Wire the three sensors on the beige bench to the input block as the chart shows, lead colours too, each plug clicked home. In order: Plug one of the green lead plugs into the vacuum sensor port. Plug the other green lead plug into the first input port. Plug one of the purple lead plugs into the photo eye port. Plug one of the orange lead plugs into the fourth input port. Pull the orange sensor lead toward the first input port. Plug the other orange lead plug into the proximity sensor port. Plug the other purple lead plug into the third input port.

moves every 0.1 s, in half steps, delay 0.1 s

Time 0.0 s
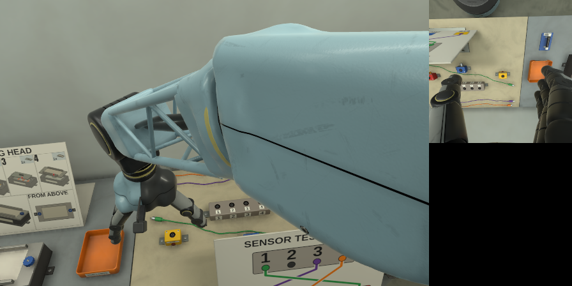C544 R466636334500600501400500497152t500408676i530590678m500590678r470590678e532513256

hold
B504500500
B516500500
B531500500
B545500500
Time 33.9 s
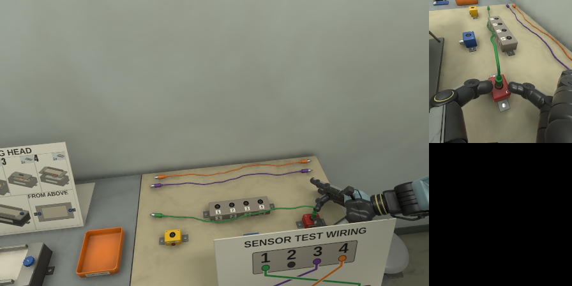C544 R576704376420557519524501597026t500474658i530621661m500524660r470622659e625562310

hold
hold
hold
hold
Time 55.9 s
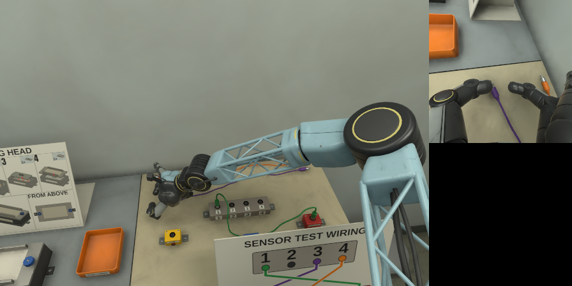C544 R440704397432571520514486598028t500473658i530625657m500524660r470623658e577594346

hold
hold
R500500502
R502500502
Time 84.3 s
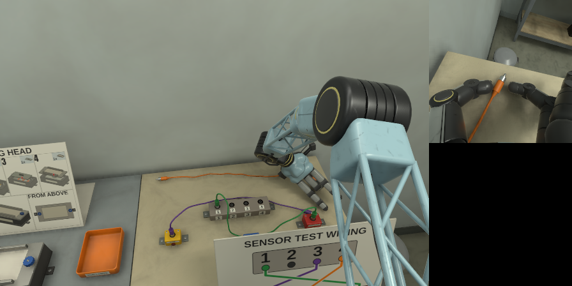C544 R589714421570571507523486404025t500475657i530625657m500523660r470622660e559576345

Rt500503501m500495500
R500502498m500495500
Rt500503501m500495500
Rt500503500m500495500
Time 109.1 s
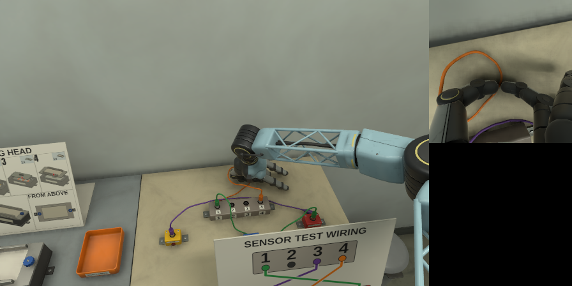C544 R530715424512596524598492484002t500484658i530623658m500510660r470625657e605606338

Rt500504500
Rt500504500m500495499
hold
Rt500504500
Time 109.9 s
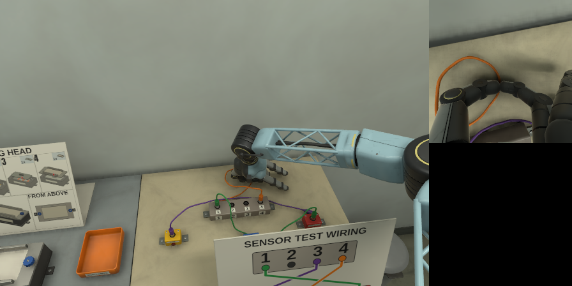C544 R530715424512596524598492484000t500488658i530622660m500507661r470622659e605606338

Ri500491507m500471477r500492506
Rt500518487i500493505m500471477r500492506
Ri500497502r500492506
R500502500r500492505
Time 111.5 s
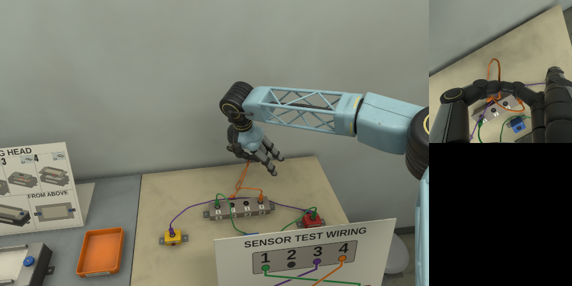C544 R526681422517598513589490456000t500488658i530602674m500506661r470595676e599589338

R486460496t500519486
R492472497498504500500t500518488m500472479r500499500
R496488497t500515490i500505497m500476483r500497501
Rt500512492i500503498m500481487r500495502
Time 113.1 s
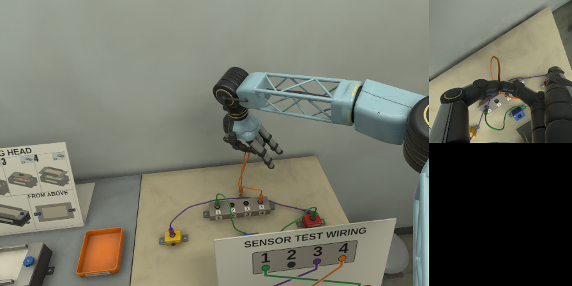C544 R524671422519597512587489453000t500488659i530602674m500506662r470595677e596583338

R514426516520496491500
R510418514518498490500
R505414509516502490500e492448483
R497412506511506492500
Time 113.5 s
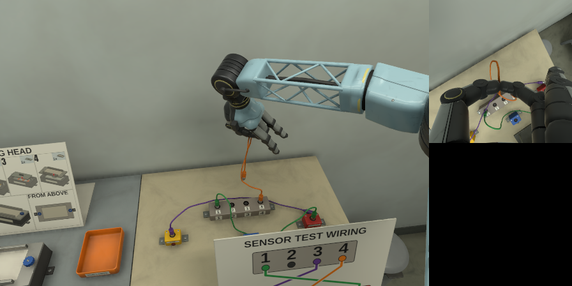C544 R526655425524594525587490453000t500488659i530602674m500506662r470595677e596573334

R486414500509510493500t500511493m500482488
R472418496507516497500t500510494m500483489
R459424492502522498500
R443438490496530501500t500511493m500482488
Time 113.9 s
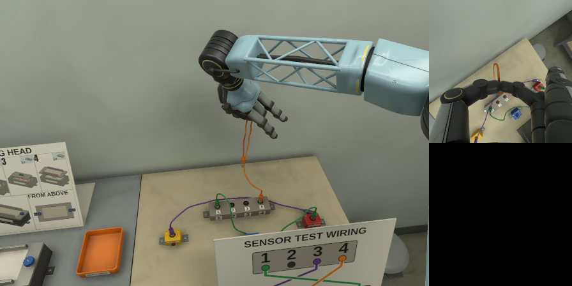C544 R523637425530591528582490444000t500488659i530602674m500506662r470595677e591563332

R429456486493538505500t500513491i500506496m500479485e421498527
R419478484491542507500t500515490m500476483
R418494482489542508500t500517489m500474480
R416508482488542510500t500518487m500471477
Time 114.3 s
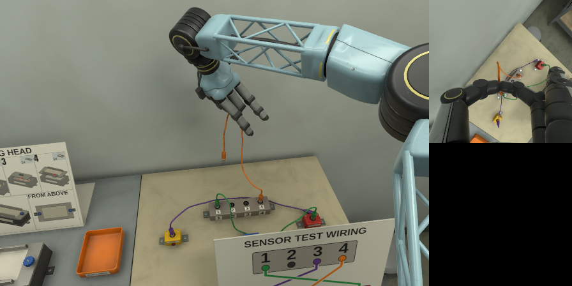C544 R508629421532594514565490425000t500488659i530603673m500506662r470595677e576561336

R418516480488540512500t500520486m500469475
R422524481488538514500
R424532481490538515500
R426538479490536517500
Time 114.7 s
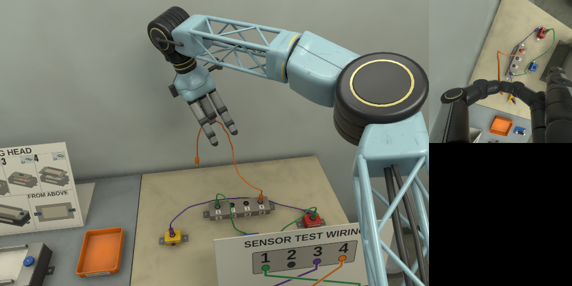C544 R490633417524597498541488410000t500489659i530603673m500506662r470595677e561567341

R428542478491534517500e477544519
R434546478491532517500
R436550479491528517500
R438554481491526517500t500520485
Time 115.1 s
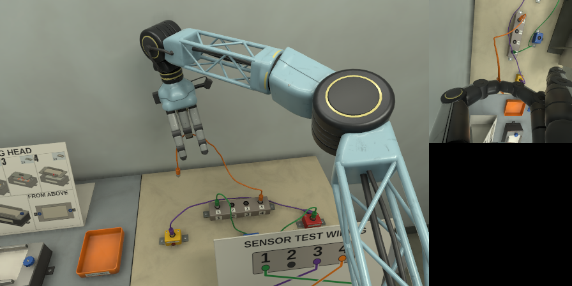C544 R475643412511598487519485403000t500489659i530603673m500506662r470595677e555575345

R440558479493524517500
R446560482493520517500
R454558483494516515500
R466548487496512514500
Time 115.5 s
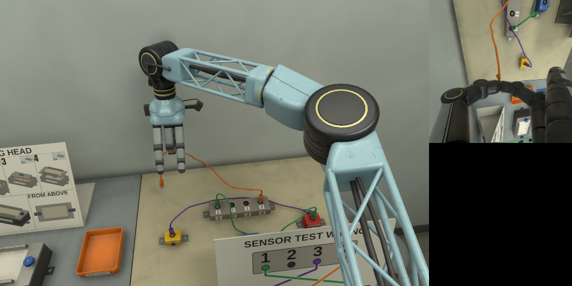C544 R463655408498598481505481402000t500489659i530603673m500506662r470595677e554584347

R477534491499508510500
R491518495
R496506497500500502500t500519486i500504497m500471477r500499500
Rt500516489i500503498m500475482r500497501
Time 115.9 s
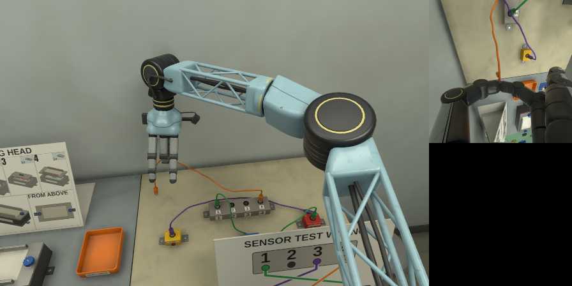C544 R458662406492598479501479402000t500489659i530603673m500506661r470595677e555589348

Rt500512492i500501499m500480487r500495502
Rt500510493i500503498m500483489r500497501
Ri500505497r500499500
Rr500502499
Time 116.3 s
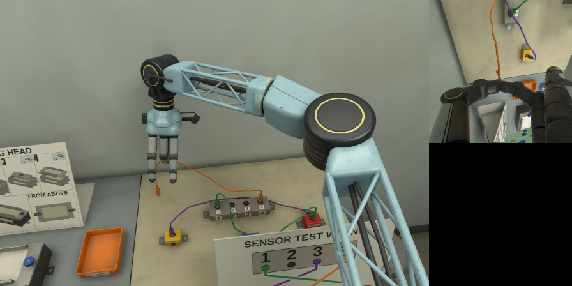C544 R458661406492597479501479402000t500488659i530600675m500506662r470590678e555589348

Rt500511493r500503499
Ri500504497r500503499
hold
hold
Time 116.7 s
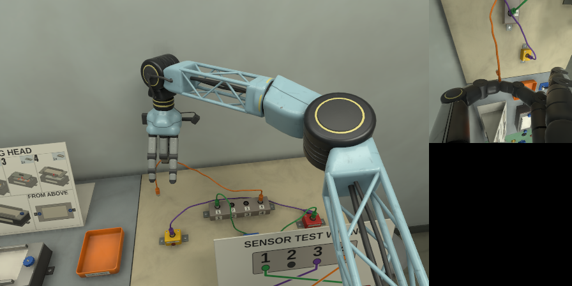C544 R458661406492597479501479402000t500488659i530605672m500506662r470593677e555589348

hold
hold
hold
Re500494498
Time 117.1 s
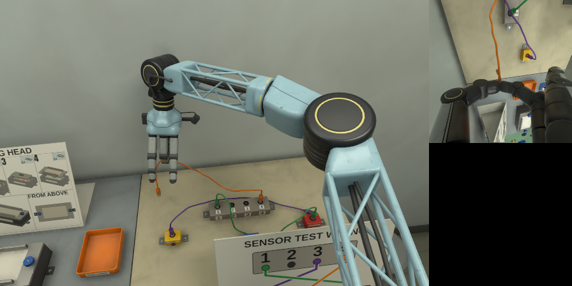C544 R458661406492597479501479402000t500488659i530602674m500506662r470593677e555589348

Re493474495
Rr500501499e487456490
Rt500512492m500482487e486450488
R502500500t500514491i500506496m500479485e484450488
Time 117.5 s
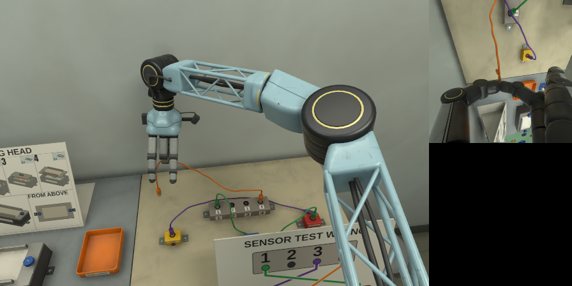C544 R458661406492598479502479402000t500488659i530602674m500506662r470594677e553584347

Rt500513491i500505497m500480486r500499500e482452487
Rm500479485r500500501e480456487
Rt500515490i500505497m500476483e478460487
Rt500514491m500479485e478460487
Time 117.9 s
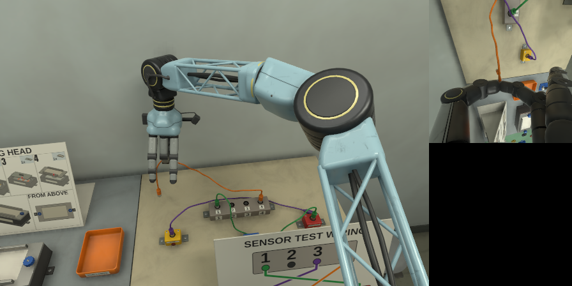C544 R458662406492598479502479402000t500488659i530605672m500506662r470594676e549575345

Rt500511493i500502499m500483489r500498500e476462486
Rr500499500e478468487
hold
hold
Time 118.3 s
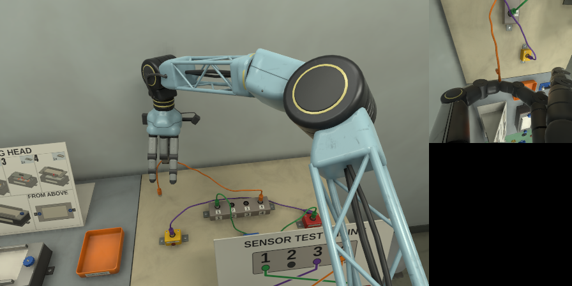C544 R458661406492598479502480402000t500488659i530607671m500506662r470593677e545567342

Ri500501499r500501499
hold
Ri500500499
Ri500497502r500501500
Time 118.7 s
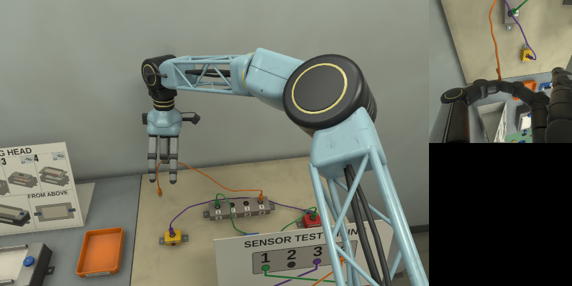C544 R458661406492598480502480402000t500488659i530607671m500506662r470594676e544567341

Ri500495503
R490508503i500494504
R477520507502498500500i500497501
R466532509504496501500i500499500
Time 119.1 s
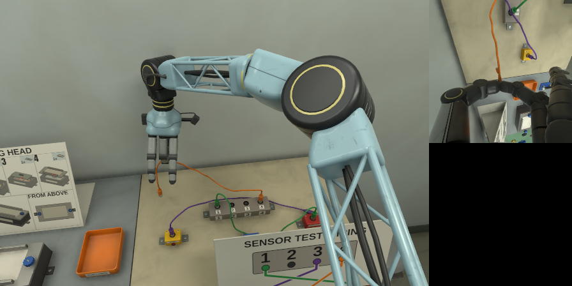C544 R457662406492598480502480402000t500488659i530602674m500506662r470595676e544567342

R466538511504496501500
R475544508i500497501m500482488
R486548510504498503500i500496502m500483489
R509546505i500495502
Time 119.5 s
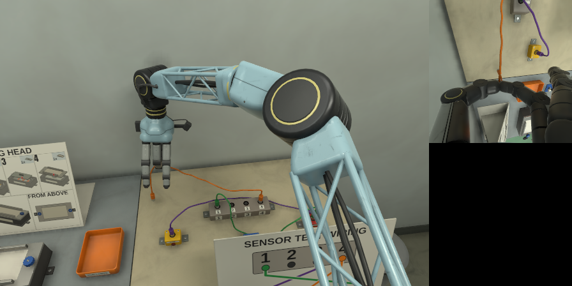C544 R451671409492598481504481402000t500488659i530600674m500506662r470595676e537573344

R534538505501502504500i500496502m500482488
R546532503501504506500t500512492i500496501m500481487
R550530503501504506500t500511493i500497501m500483489
R548530501499502506500
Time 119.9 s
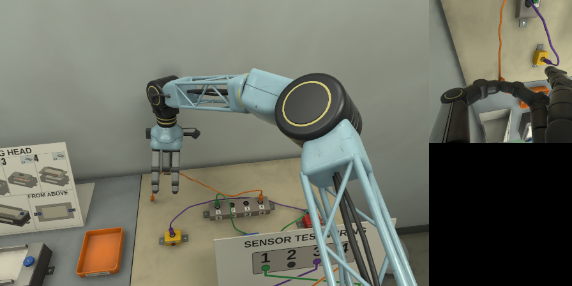C544 R457679410489598483504483402000t500488659i530595676m500506662r470595676e543576345

R547532499499502506500
R547536499499504506500
R545536498e538504500
R538532500500502502500
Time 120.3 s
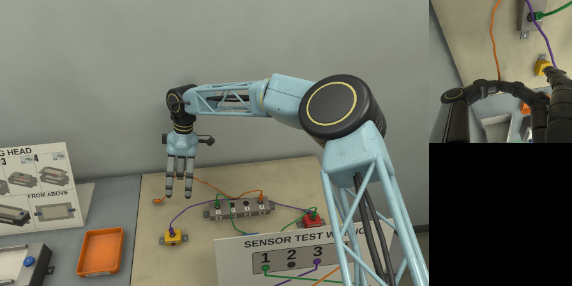C544 R467686410485597482502482402000t500488659i530594676m500506662r470595676e553578346

R530528500500502502500
R518518499t500506494i500506497m500489491r500506497
R508508501t500496498i500516491m500503496r500517491
R500500500t500488499i500526484m500516498r500523486
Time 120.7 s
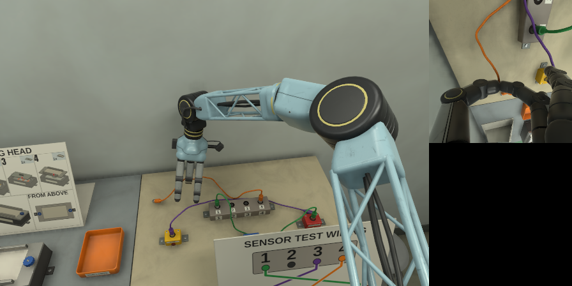C544 R473691410483597482502482402000t500488659i530596675m500506661r470597675e558579346

Rt500485501i500521487m500519500r500523484
Rt500487501i500514491r500515488
Rt500493500i500508493m500508501r500509492
Ri500505496m500502500
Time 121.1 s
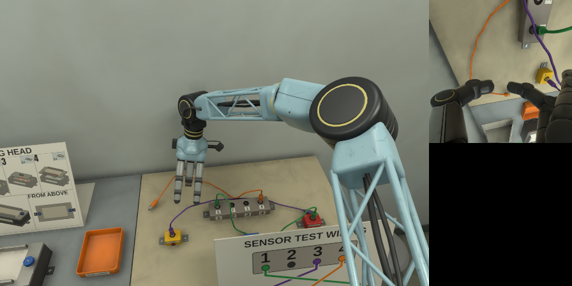C544 R473691410483597482502482402025t500475659i530621660m500523660r470621659e558579346

hold
Rr500501500
hold
R488500498496502501500
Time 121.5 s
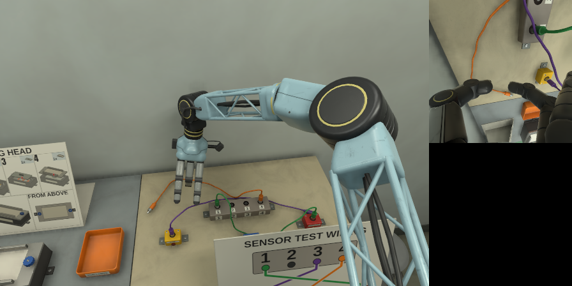C544 R472691410483597482502482402028t500473658i530625657m500524660r470625656e558579346

R474500498492504503500
R452502497492506511500
R438504497497508520500
R426516495504508531500
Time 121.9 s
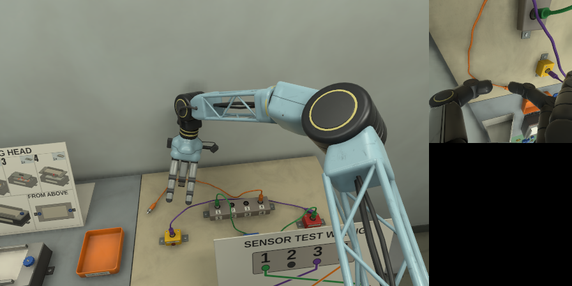C544 R465692409478595479499478402028t500473658i530625657m500524660r470625657e556583347

R418532494511506538500
R420542494512504540500
R430542498513502536500
R448538498512502530500
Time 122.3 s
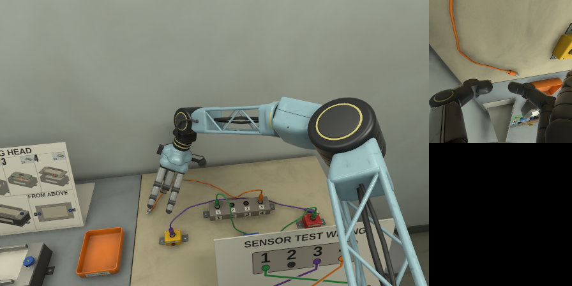C544 R448698408455588485501483401028t500473658i530625657m500524660r470624657e560592349

R464532501511502524500
R482520499508502515500
R494508499
hold
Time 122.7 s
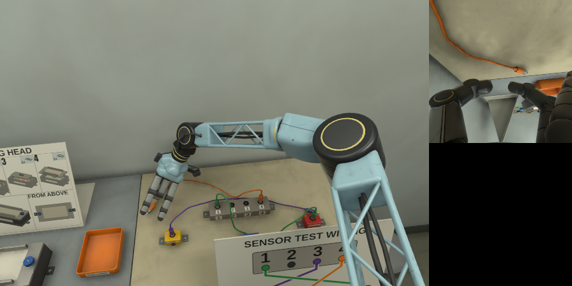C544 R442704409443582490502489401028t500473658i530625657m500524660r470624657e565602350

hold
hold
hold
hold
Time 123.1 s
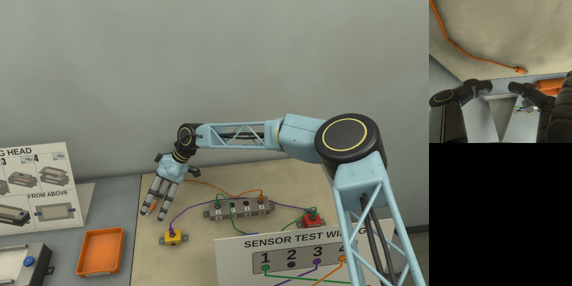C544 R442704408443582491501490401028t500473658i530625657m500524660r470624657e565602349

hold
hold
hold
hold
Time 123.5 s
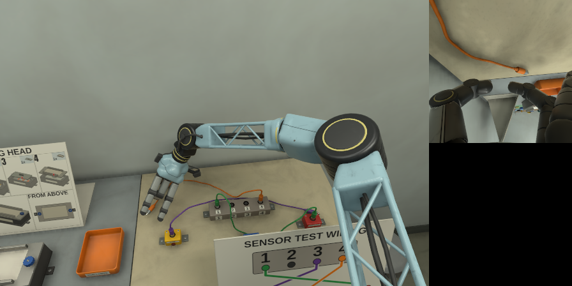C544 R442704408443582491501490401028t500473658i530625657m500524660r470624657e565602349

hold
hold
hold
hold
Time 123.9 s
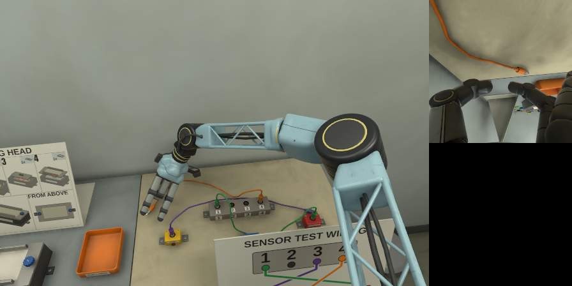C544 R442704408443582491501490401028t500473658i530625657m500524660r470624657e565602349

hold
hold
hold
hold
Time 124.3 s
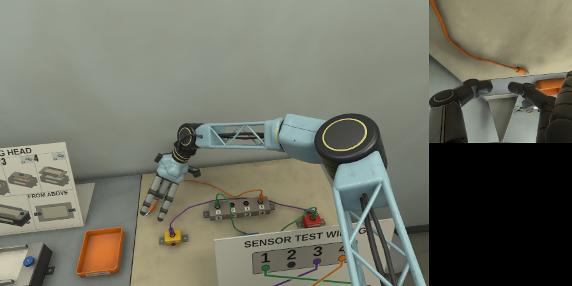C544 R442704408443582491501490401028t500473658i530625657m500524660r470624657e565602349

R498496498502488498500
R497492492503476496500
R496490485505466495500
R497490481507456495500
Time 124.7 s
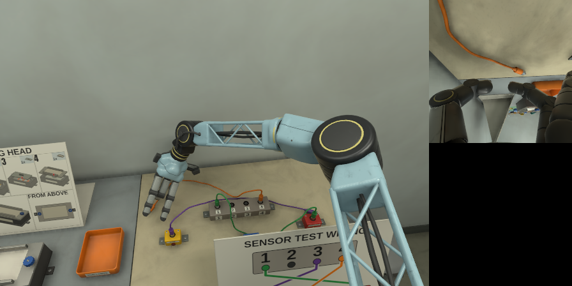C544 R442703407445583486512491401028t500473658i530625657m500524660r470624657e564604350

R493490477509448493500e457504504
R492494473509442491500
R490496472507440491500
R494500475507440491500
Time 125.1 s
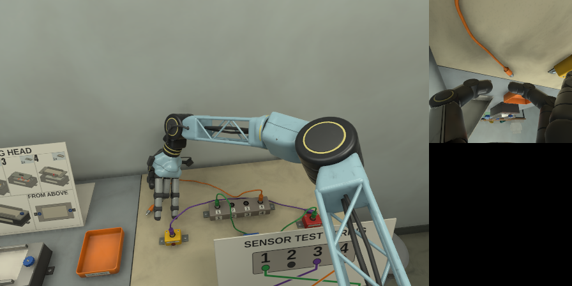C544 R441701402458586473549496413028t500473658i530625657m500524660r470624657e556605351

R494504475508440489500
R492506475508440489500
R491510477506446489500
R494514483504452488500
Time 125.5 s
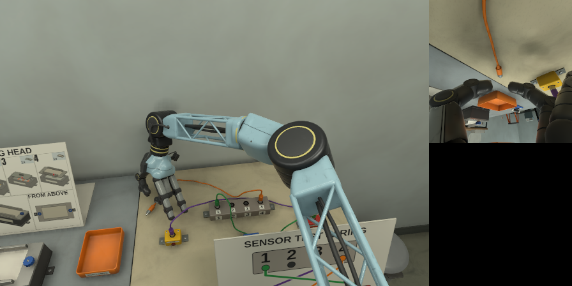C544 R440702396478590463580496441028t500473658i530625657m500524660r470624657e542607351

R495514489501460490500
R497512493501470492500
R499508496501484496500
hold
